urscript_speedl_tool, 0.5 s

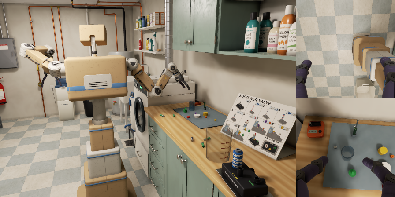R 327 421 1916, 56 81 20, 33 0 -94, 65, tips 0 -41 146, 0 40 147. L -854 366 1902, 0 100 0, 96 0 29, 126, tips 0 75 146, 0 -74 147. Base. Camera 642, -1 26 97, 100 2 0

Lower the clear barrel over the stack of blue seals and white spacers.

speedl(in_tool([-0.013, 0.005, 0.099, -0.13, -0.05, 0.18]), a=5) # right
rq_move(124) # right
set_thumb([0.000, 0.000, 0.000]) # right
set_index([0.000, 0.000, 0.000]) # right
speedl(in_tool([0.001, -0.001, 0.001, 0.00, 0.00, 0.00]), a=5) # left
rq_move(0) # left
set_thumb([0.000, 0.000, 0.000]) # left
set_index([0.000, 0.000, 0.000]) # left
set_base([0.000, 0.000, 0.000])
